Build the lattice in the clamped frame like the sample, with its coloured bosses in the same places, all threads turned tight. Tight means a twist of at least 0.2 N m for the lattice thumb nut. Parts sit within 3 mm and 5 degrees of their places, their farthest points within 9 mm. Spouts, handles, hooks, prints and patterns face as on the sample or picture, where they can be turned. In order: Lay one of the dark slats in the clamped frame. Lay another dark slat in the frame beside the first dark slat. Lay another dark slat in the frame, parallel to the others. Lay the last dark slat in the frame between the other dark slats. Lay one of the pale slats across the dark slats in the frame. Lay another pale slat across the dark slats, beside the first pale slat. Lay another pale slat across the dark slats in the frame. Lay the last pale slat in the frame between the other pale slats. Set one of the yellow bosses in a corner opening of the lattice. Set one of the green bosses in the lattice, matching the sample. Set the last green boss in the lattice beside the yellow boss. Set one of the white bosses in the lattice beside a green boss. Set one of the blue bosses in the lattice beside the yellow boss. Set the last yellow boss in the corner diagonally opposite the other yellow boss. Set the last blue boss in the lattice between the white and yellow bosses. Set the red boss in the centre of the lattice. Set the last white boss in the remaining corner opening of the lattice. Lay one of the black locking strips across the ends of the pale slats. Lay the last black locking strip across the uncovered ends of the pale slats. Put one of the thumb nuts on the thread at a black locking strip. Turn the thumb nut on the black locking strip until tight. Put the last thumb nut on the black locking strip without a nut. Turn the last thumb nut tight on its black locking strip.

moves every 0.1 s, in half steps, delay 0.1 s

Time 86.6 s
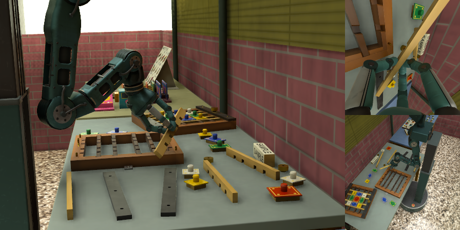C511 R495581628570571495564435459005t500479651i506503652m495503652e421561587

R450490565517530511500
R453492563517530514500
R455496561516530516500
R457496558513530516500
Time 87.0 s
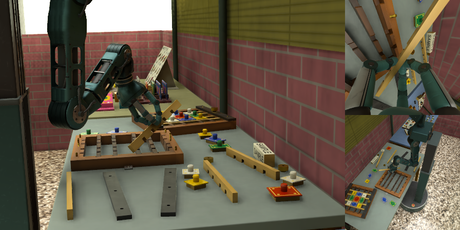C511 R483580642561578489558447438005t500479651i506503652m495503652e429562591

R460496553513530516500
R461496548515530517500
R463494545514530519500
R465494542513530521500
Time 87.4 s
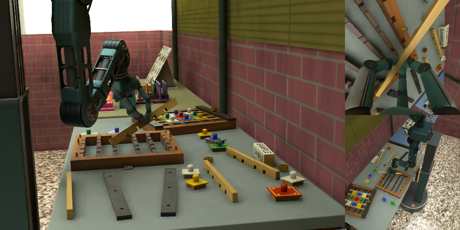C511 R474579652547587485547460421005t500479651i506503652m495503652e434563600

R467496538512530522500
R470496535512528522500
R472498532512526522500
R472504527514526522500
